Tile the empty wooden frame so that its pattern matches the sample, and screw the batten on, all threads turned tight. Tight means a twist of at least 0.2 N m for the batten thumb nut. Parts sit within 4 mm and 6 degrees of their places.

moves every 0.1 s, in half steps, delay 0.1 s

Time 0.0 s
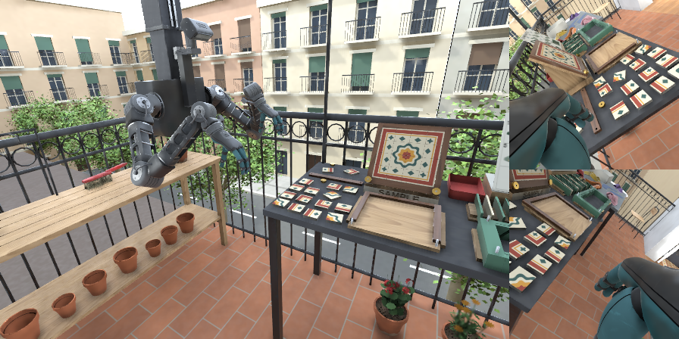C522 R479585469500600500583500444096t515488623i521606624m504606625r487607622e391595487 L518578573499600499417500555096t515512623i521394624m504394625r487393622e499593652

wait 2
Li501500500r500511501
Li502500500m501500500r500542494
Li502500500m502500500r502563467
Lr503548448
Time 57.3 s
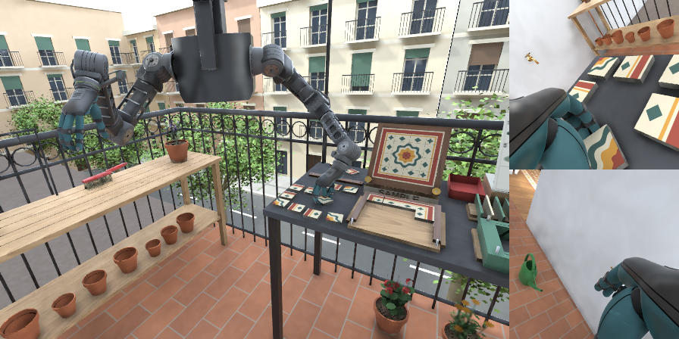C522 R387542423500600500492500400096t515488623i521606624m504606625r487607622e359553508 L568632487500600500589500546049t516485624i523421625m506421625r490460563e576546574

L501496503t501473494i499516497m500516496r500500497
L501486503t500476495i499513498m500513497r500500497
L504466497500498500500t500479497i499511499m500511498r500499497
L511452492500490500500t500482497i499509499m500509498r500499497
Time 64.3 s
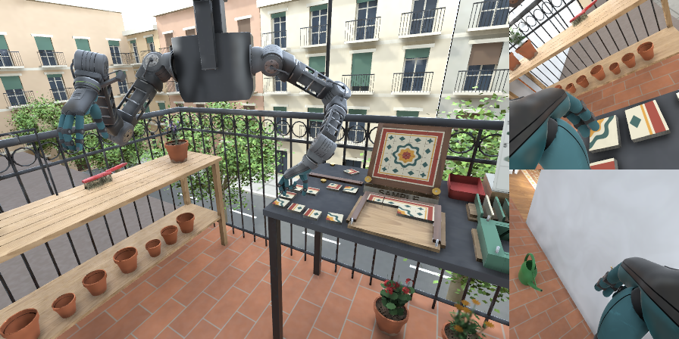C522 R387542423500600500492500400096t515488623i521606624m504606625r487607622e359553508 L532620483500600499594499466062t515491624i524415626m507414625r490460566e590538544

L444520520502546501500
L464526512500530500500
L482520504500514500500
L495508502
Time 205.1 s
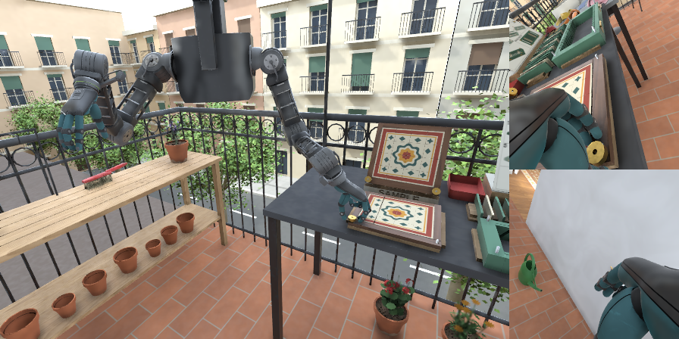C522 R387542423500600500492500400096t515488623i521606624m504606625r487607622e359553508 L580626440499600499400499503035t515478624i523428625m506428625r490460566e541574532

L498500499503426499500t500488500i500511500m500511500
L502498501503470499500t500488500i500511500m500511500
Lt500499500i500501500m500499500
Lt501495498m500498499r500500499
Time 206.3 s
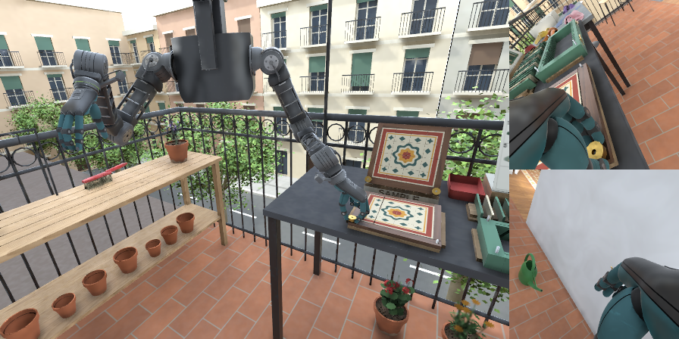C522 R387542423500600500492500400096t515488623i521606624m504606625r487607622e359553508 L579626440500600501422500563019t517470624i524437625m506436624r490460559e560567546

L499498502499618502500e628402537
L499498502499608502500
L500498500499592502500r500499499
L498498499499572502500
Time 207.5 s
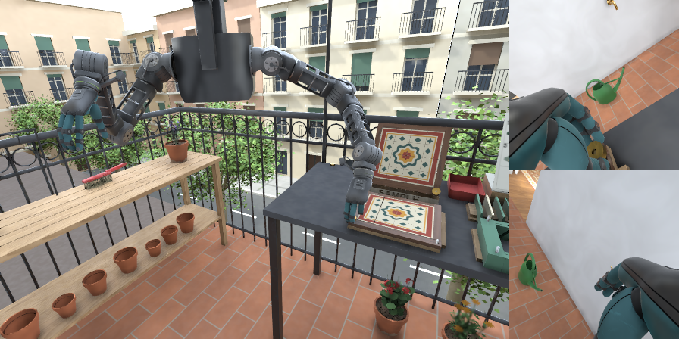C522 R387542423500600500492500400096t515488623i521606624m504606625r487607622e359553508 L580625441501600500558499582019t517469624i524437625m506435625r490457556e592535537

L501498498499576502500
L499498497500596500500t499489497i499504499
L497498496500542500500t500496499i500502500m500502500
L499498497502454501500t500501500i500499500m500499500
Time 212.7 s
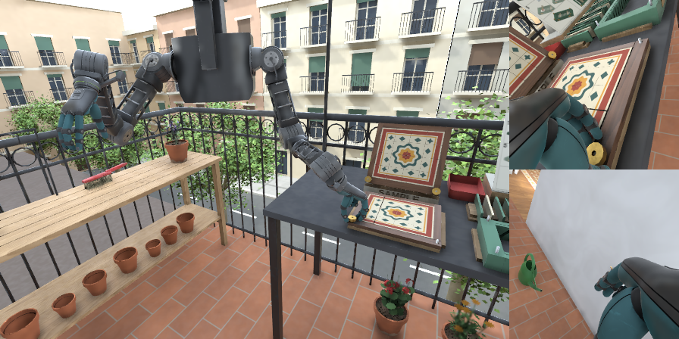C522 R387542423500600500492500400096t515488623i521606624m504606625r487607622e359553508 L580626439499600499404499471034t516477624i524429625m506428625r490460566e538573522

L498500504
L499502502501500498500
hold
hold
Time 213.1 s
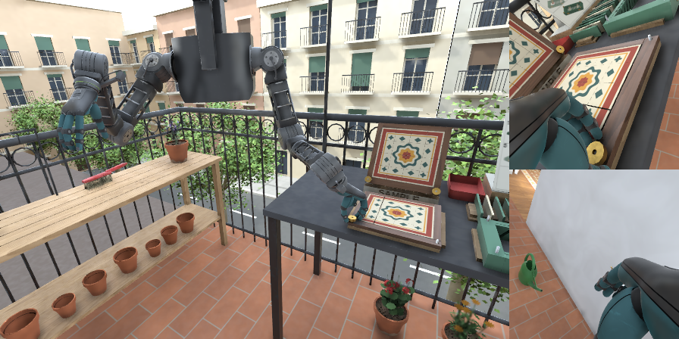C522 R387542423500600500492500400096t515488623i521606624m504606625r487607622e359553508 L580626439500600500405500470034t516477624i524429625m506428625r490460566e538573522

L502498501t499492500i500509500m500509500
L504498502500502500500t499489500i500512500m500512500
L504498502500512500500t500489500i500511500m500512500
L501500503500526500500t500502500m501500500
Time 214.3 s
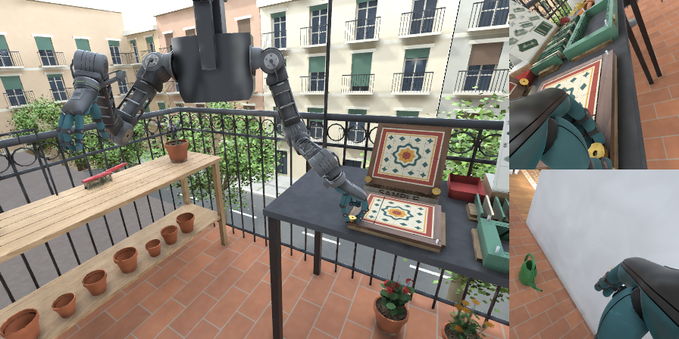C522 R387542423500600500492500400096t515488623i521606624m504606625r487607622e359553508 L580626440500600500401500513017t520470624i524439625m506438625r490460560e545573534

L501500503500526500500e527492526
L501500503500572500500t493480493r500499498
L500500504500610500500
L500500504500624500500e617436579
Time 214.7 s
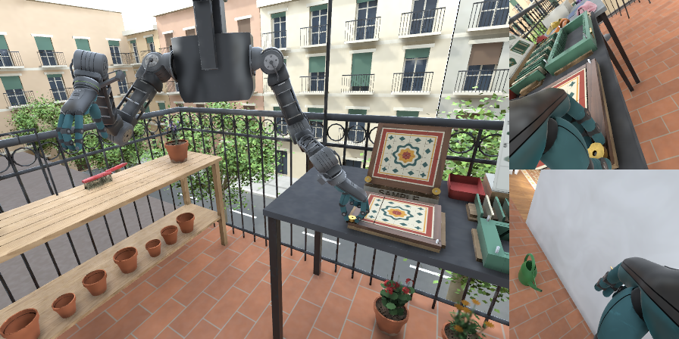C522 R387542423500600500492500400096t515488623i521606624m504606625r487607622e359553508 L580626440500600500415500552017t519470624i524438625m506438625r490459557e555569545

L499498502500620500500t493480493m500509497r500499499
L496498498499610502500
L496500495501598503500t495485495i499510497m500506498
L500498500499562502500t497495499i500503499m500503499
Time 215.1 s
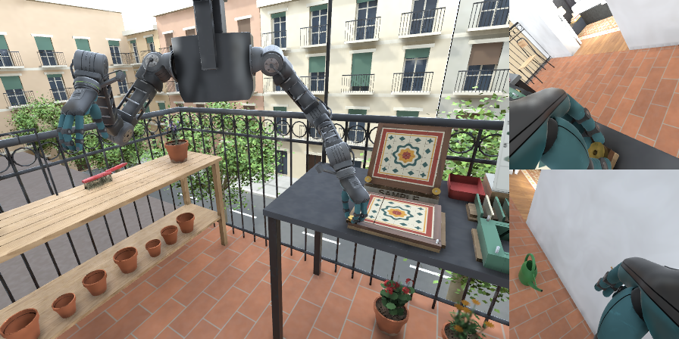C522 R387542423500600500492500400096t515488623i521606624m504606625r487607622e359553508 L579626440500600500476500597017t520470624i524439625m506438625r490458556e579551550

L502498501499518502500t499501500i500497500m500500499r500501501
L497500501499466502500t496503500i500495500m500498499
L497500501500428500500t496505500i500494500m500496499
L497500501500402500500t496508500i499490500m501491500r500501504e387596494
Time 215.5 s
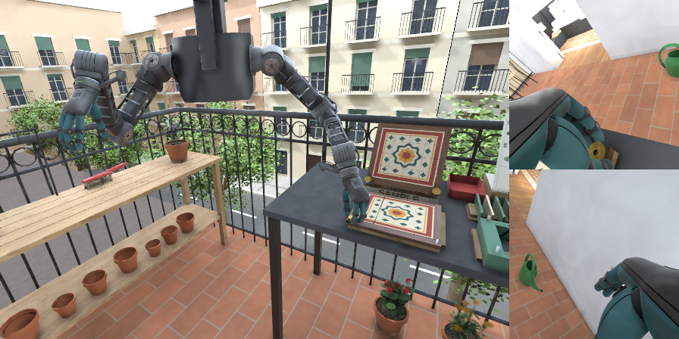C522 R387542423500600500492500400096t515488623i521606624m504606625r487607622e359553508 L580626440500600500462500592024t519474624i524434625m506435625r490459557e574556551

L501500498500386500500t497506500i500493500m501491500r500501506
L503498495499378497500t498503500i500497500r500501506
L500500496499376497500m500499501r500500504e386554412
L501500498501376498500t499500500r500500503
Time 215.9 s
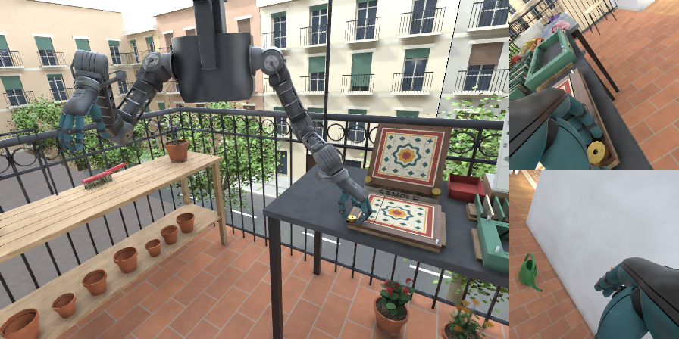C522 R387542423500600500492500400096t515488623i521606624m504606625r487607622e359553508 L579626440499600500406499535038t516479624i524427625m507426625r490460564e550572540

L505498498501376498500
L501498498501402498500t499488500i500512500m500511500
L498498499501448498500m500513500
Lt500488500i500512500m500513500
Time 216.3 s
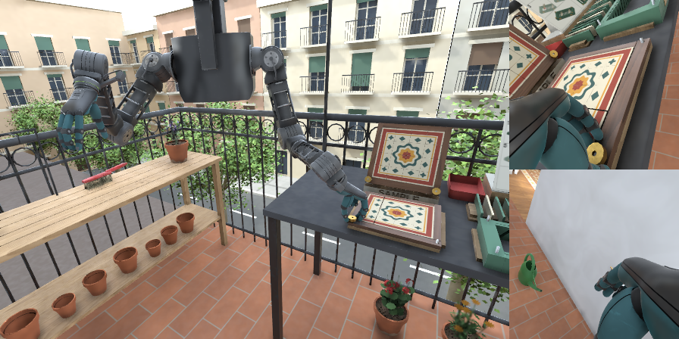C522 R387542423500600500492500400096t515488623i521606624m504606625r487607622e359553508 L580625439499600499404499470022t515472625i524436626m507434626r490460566e537573522

Lt501497498i499501499m500502498
L500502500t501487495i499502498m499503496r500500498
Lt502480493i498505497m499506495r500500497
L502500501501522498500t501486496i499504499m499505498r500500497
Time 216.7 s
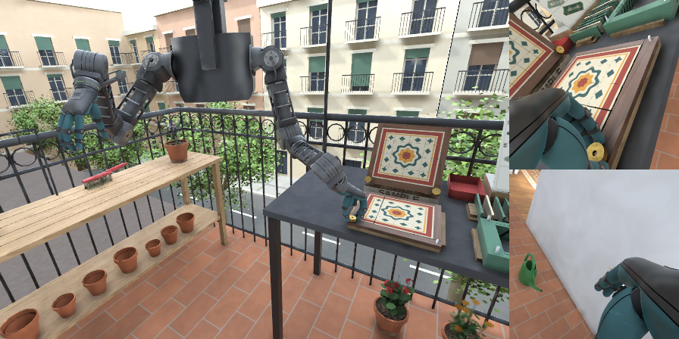C522 R387542423500600500492500400096t515488623i521606624m504606625r487607622e359553508 L580626439500600500405499470019t515471624i524437625m506435625r490460564e537573522

L504500502501564498500t502485496i499506498m500507498r500500497e542504566
L503498504500598500500t502483495i499507498m500508497r500500497
L503498504500614500500t500481494i499507498m500508497r500500497
L502498501500618500500t496482494r500500497e597466598
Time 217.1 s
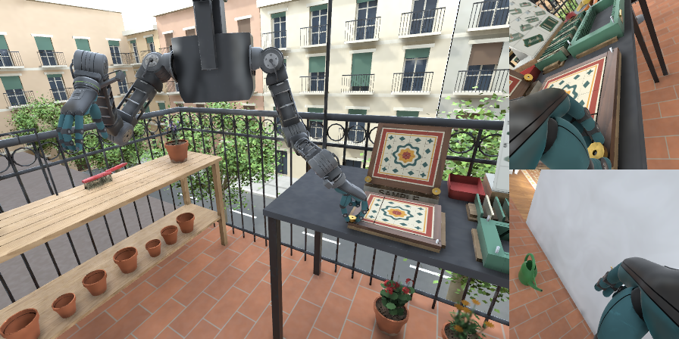C522 R387542423500600500492500400096t515488623i521606624m504606625r487607622e359553508 L580626440500600500404500527016t521469624i523438625m506438624r490460560e548572538

L502498501500620500500t493483494r500499497
L501498503500594500500t495493498i499504499m500503499r500500499
L500498500499550502500t497502501i500499500m501500500r500500502
Lt497506501i500495501m500498500
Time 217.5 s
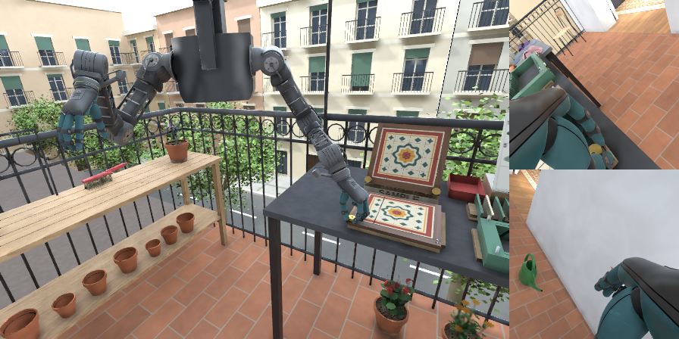C522 R387542423500600500492500400096t515488623i521606624m504606625r487607622e359553508 L579626439500600500438500578013t525466623i523440624m505437624r490460559e564564549

Lt497507501i500494501m500496500
Lt495513500i500488500m500489500r500500502
Lt492515500i501489500m501489501r500500504
Lt494510500i501492500r500500504
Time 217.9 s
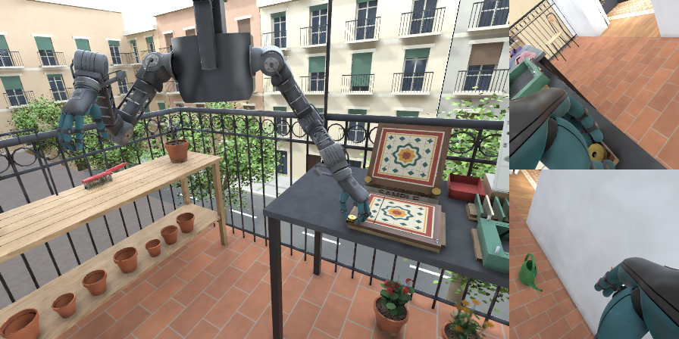C522 R387542423500600500492500400096t515488623i521606624m504606625r487607622e359553508 L580626440500600500439500579041t518482624i524426625m506426625r490460563e565564550

Lt496503500i500496500r500500503
Lm500499500r500500502
L500496500m500499500
L500492500r500500501
L498480508500498500500
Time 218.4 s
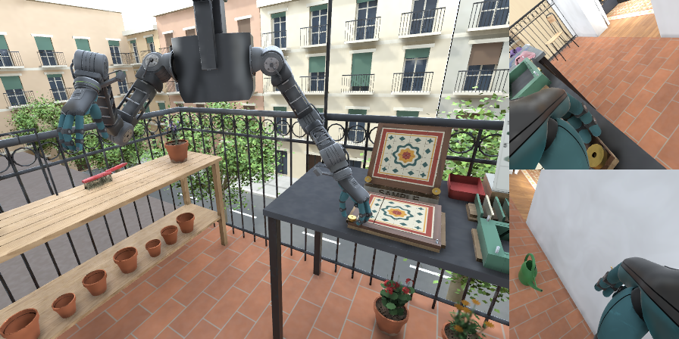C522 R387542423500600500492500400096t515488623i521606624m504606625r487607622e359553508 L580625440500600500439500579044t515483624i523424625m506424625r490460565e565564550

L498466521500492500500
L494466549500478500500
L489480583500462500500e465508565
L482494613500450500500t500498500m500501500e446510584
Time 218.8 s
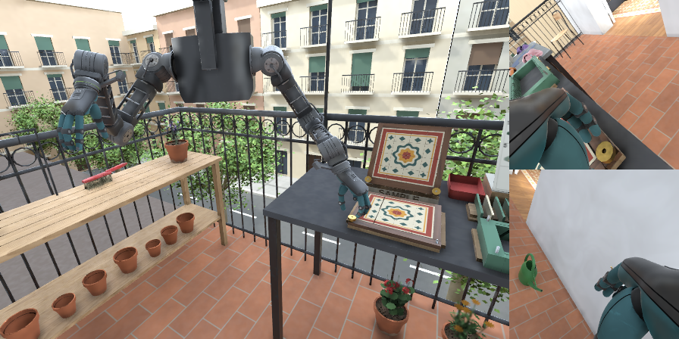C522 R387542423500600500492500400096t515488623i521606624m504606625r487607622e359553508 L579619446500600500431500572044t515483624i523424625m506424625r490460566e562564558

L482498631500442500500t500491499i500504500m500504499r500500499e430506592
L484498627500444500500t500497500i500501500m500501500r499500500
L485496612501450498500t500491499i500505500m500505499r500500498
L489498587503460499500t500500501i500501500m500501500r500500501
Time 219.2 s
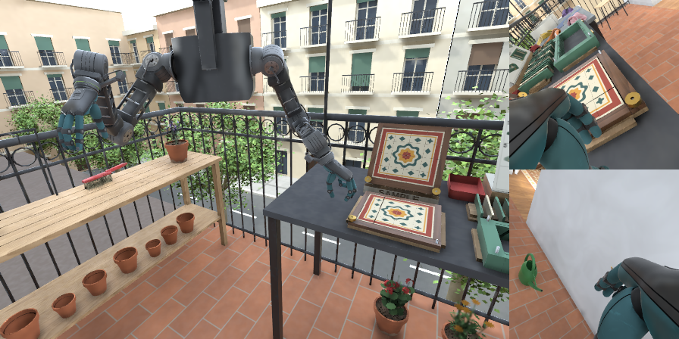C522 R387542423500600500492500400096t515488623i521606624m504606625r487607622e359553508 L575618472499600499409500541037t515478624i523426625m506426625r490460565e547564576

L493498560503472499500t500493499i500504499m500504499r500500499e473492533
L495500534500484500500t500505501i500499500m500499501r500500501e500490521
Lr500500501e509492509
hold
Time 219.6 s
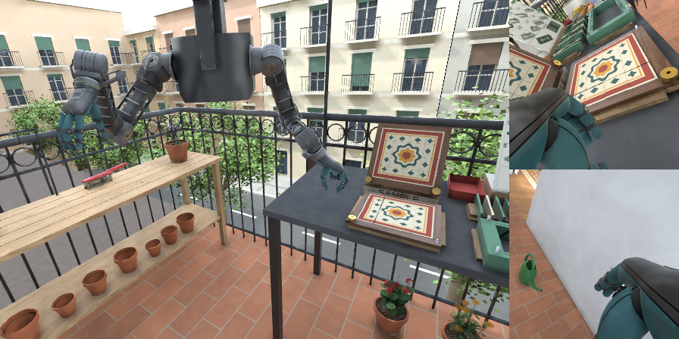C522 R387542423500600500492500400096t515488623i521606624m504606625r487607622e359553508 L574618483500600499403500524035t515477624i523428625m506428625r490460566e544563581

hold
L500500500
B500500505
B500500517
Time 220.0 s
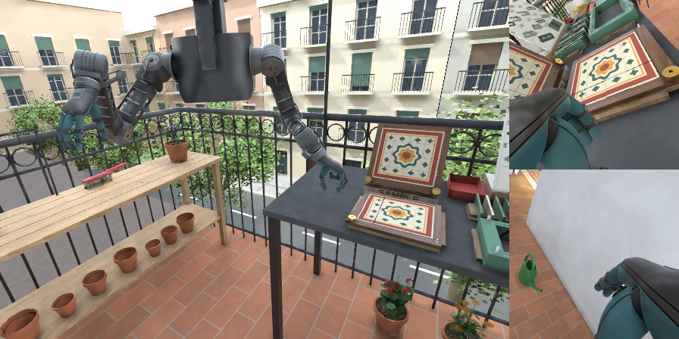C522 R388542423500600500492500400096t515488623i521606624m504606625r487607622e360553508 L574618484500600500403500524037t515479624i523427625m506427625r490460566e544563581

B500500535
B500500552
B500500563
B500500567
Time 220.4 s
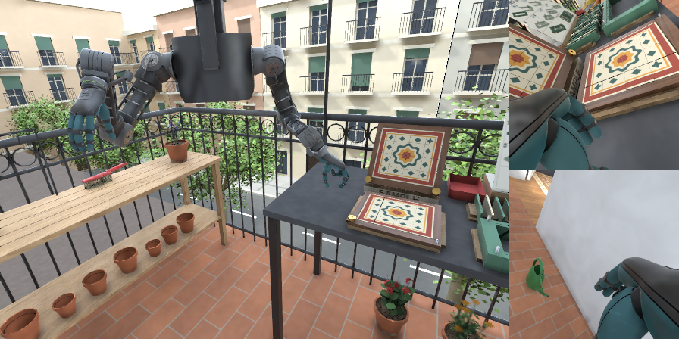C522 R402542416500600500503500400096t515488623i521606624m504606625r487607622e367553495 L581618496500600500401500513037t515479624i523427625m506427625r490460566e540563592

B500500565
B500500556
B500500542
B500500524
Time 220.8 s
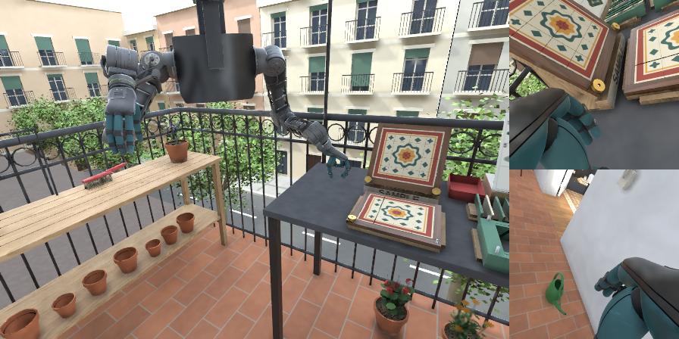C522 R430542407500600500521500402096t515488623i521606624m504606625r487607622e378553480 L591618520500600499400500495037t515479624i523427625m506427625r490460566e533563605

hold
hold
hold
hold
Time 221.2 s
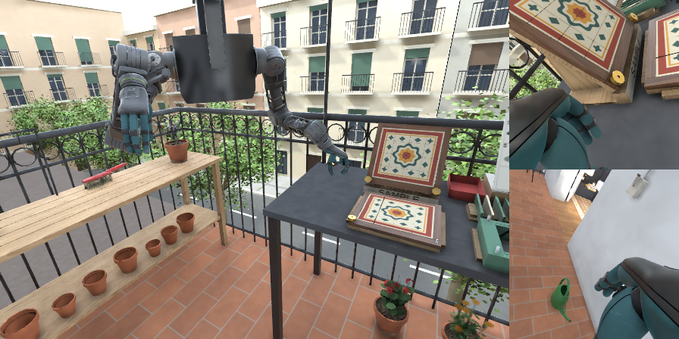C522 R432542407500600500523500403096t515488623i521606624m504606625r487607622e379553479 L591618522500600500400500493037t515479624i523427625m506427625r490460566e532563606

hold
L506500523500494500500
L510502553500484500500e499476531
L514504592500474500500e497460553
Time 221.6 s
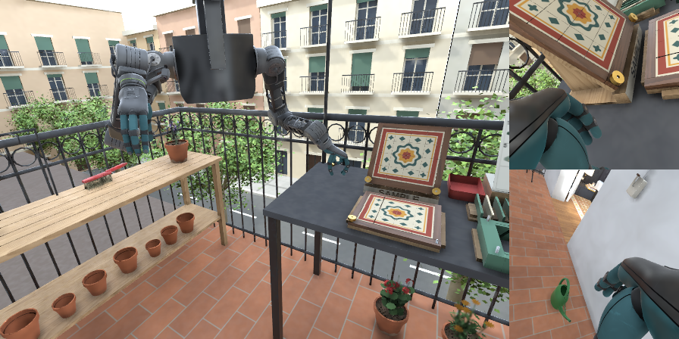C522 R432542407500600500523500403096t515488623i521606624m504606625r487607622e379553479 L592618525500600500400500490037t515479624i523427625m506427625r490460566e532561609

L522504619500466500500e486452560
L524504633500462500500e485444565
L524504633500460500500e479446557
L526502632503462499500e466456543
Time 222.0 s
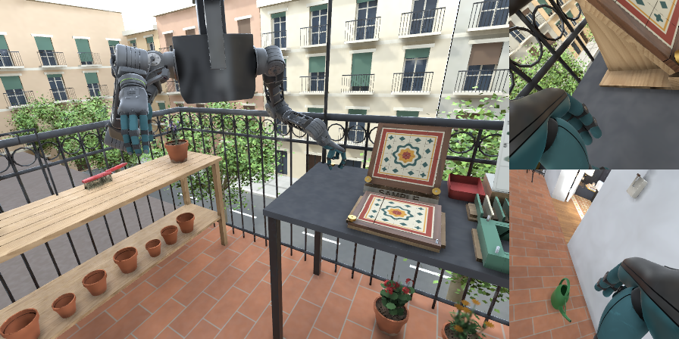C522 R432542407500600500523500403096t515488623i521606624m504606625r487607622e379553479 L596619549500600499406500467037t515479624i523427625m506427625r490460566e529550622

L523504630502462501500e454466530
L519508617500466500500e459474521
L518514601500470500500e470482513
L515522569501480498500
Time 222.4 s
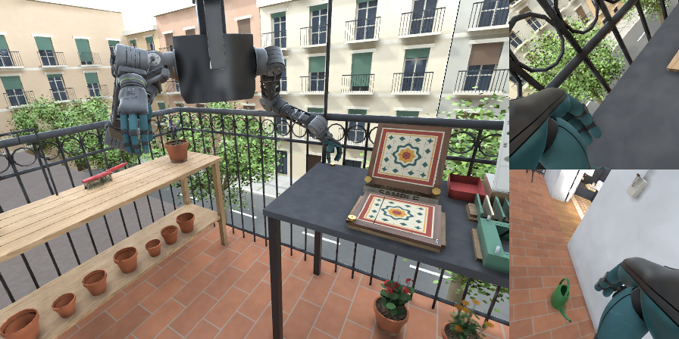C522 R432542407500600500523500403096t515488623i521606624m504606625r487607622e379553479 L600620575500600499417499444037t515479624i523427625m506427625r490460566e521544626

L509526543503486499500
L503518520
L501506507
L501500503500500500500
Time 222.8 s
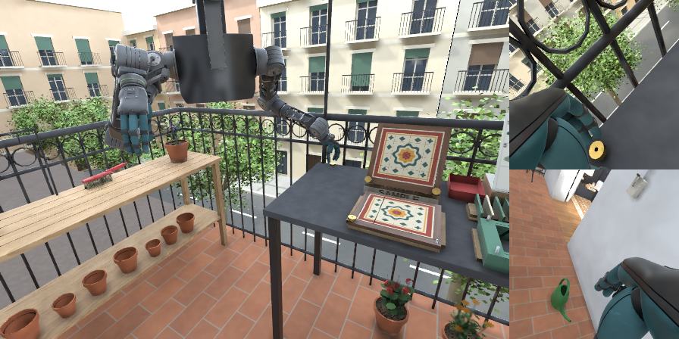C522 R432542407500600500523500403096t515488623i521606624m504606625r487607622e379553479 L602624583500600500423500437037t515479624i523427625m506427625r490460566e519545626

hold
hold
hold
hold
L505512512
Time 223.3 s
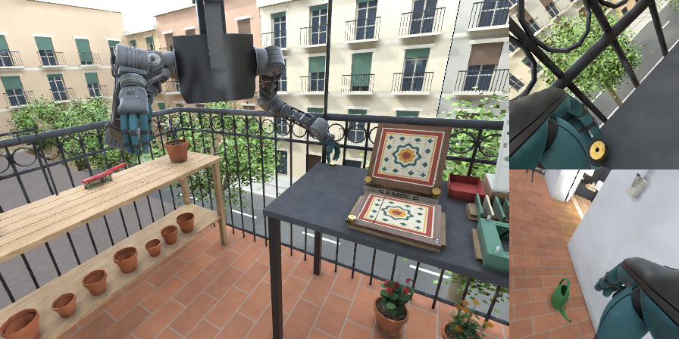C522 R432542407500600500523500403096t515488623i521606624m504606625r487607622e379553479 L602624583500600500423500437037t515479624i523427625m506427625r490460566e519544626

L510522524
L514528525
L512528520t500499500i500499500
L508524511t500494499i500501500m500503499r500500499
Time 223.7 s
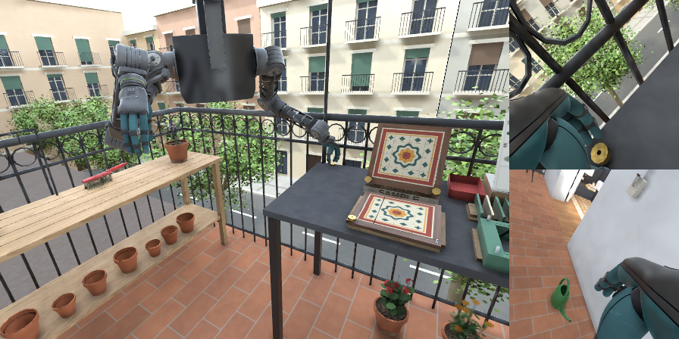C522 R432542407500600500523500403096t515488623i521606624m504606625r487607622e379553479 L604629588500600500423500437037t515479624i523427625m506427625r490460566e520545626

L504518505t500495500i500504500m500505500r500501500
Lt500489500i500511500m500512500r500500501
L500504500t500490500i500511500m500511500r500500501
Lt500491500i500511500m500505500
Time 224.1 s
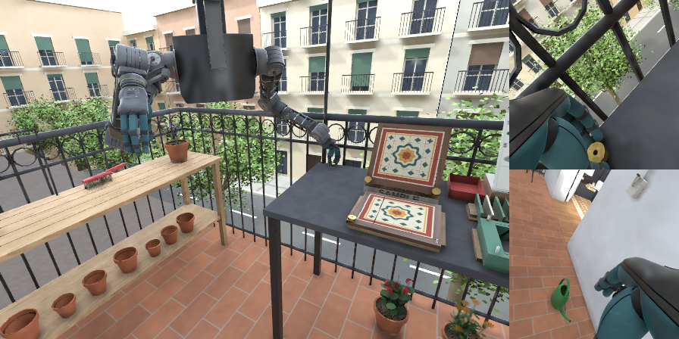C522 R432542407500600500523500403096t515488623i521606624m504606625r487607622e379553479 L605632588500600500423500437021t515471625i524436625m506436626r490460567e520546625

Lt500495498i500499499m500502498r500500499
Lt501487495i499501498m500506496r500500497
Lt502480492i498506497m499510495
Lt501484495i499506498m499509496r500500497
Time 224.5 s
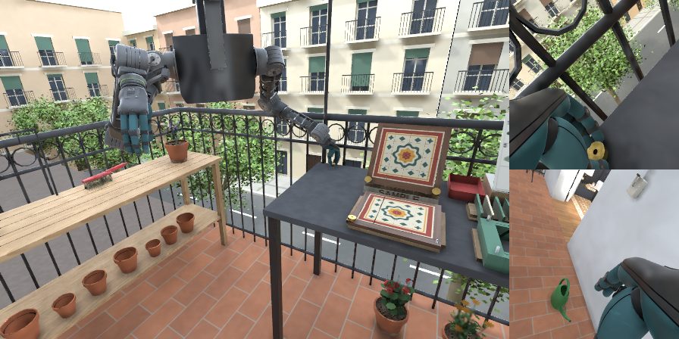C522 R432542407500600500523500403096t515488623i521606624m504606625r487607622e379553479 L605632588500600500423500437019t516469624i523435625m506435625r490460564e520546625

L500498500t501484495i499508498m500510496r500500497
L500490500i499509498r500500497e503492506
L500480500m500511496r500500497e503488511
L498466495e499486511
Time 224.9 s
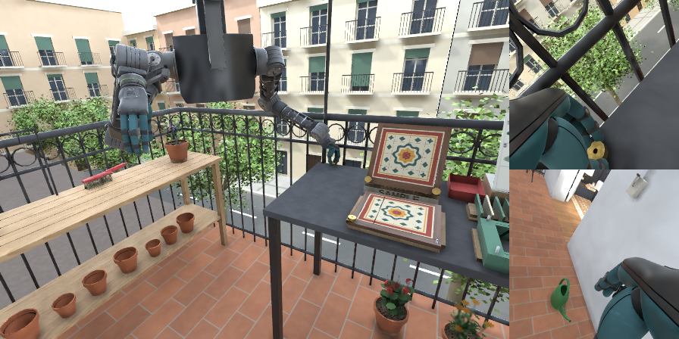C522 R432542407500600500523500403096t515488623i521606624m504606625r487607622e379553479 L605630588500600500423500437019t516469624i524436625m507436625r490460560e520545626

L492454485t501482494r500499497e495488509
L482452461e496496503
L473456436t501481494i499509497r500499498e498512492
L460462406r500499498e503530477
